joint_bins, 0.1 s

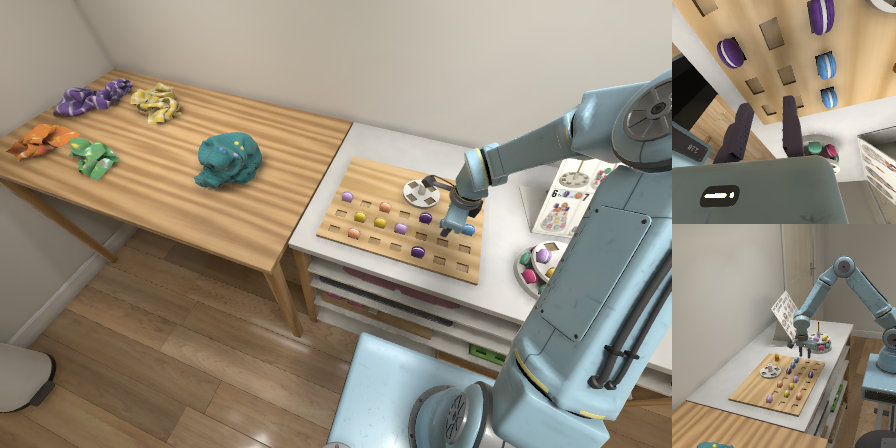R joints 10 36 24 115 -31 37 116, 514 80 112, 0 6 -100, 99 -12 0, 36. Torso joints 535. Base. Camera 8 209 712, 54 20 -82, 34 -94 0

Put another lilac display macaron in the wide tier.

114 133 126 120 122 132 135 127 128 128 128 128
